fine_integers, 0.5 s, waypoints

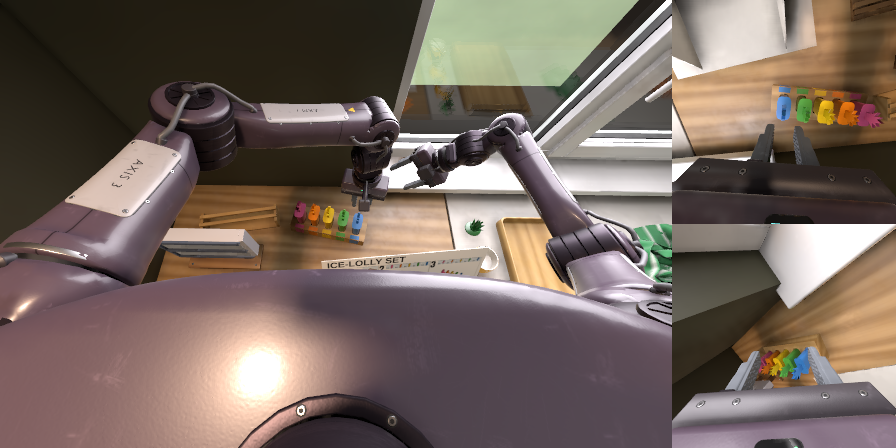R 548 -201 222, 15 61 -78, -52 -62 -59, 65. L 452 -73 230, -1 1 -100, 22 98 0, 26. Base. Head 0 66. Camera 117 -3 848, 40 0 -92, 0 -100 0
54805,-20061,22238,-23508,7374,530,6544,45183,-7321,23028,-3394,-31161,-76,2646,0,0,0,12,11534

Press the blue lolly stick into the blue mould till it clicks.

done
